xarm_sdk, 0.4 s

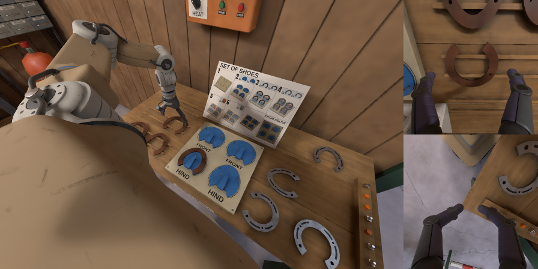R 310 -312 97, 0 0 -100, 73 68 0, 27, tips 0 -22 146, 0 21 146. L 312 567 57, 0 0 -100, -33 95 0, 126, tips 0 79 144, 0 -78 145. Base. Head 49 51. Camera 69 59 597, 41 48 -78, 76 -65 0
right.set_servo_cartesian([310.0, -312.2, 97.3, 179.8, 0.0, 133.1])
right.set_gripper_position(180)
right.move_thumb(0.0, -22.1, 146.5)
right.move_index(0.0, 21.2, 146.4)
left.set_servo_cartesian([311.7, 567.2, 57.0, -179.8, -0.2, -161.0])
left.set_gripper_position(850)
left.move_thumb(0.0, 78.8, 143.8)
left.move_index(0.0, -78.2, 144.6)
base.move(0.0, 0.0, 0.0)
head.move(49.5, 50.8)

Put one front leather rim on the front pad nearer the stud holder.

right.set_servo_cartesian([309.6, -312.0, 97.5, 179.8, 0.0, 133.1])
right.move_thumb(0.0, -22.0, 146.3)
right.move_index(0.0, 20.6, 146.3)
left.set_servo_cartesian([312.1, 568.0, 54.7, -180.0, 0.1, -161.0])
left.move_thumb(0.0, 79.0, 143.7)
left.move_index(0.0, -78.6, 144.4)
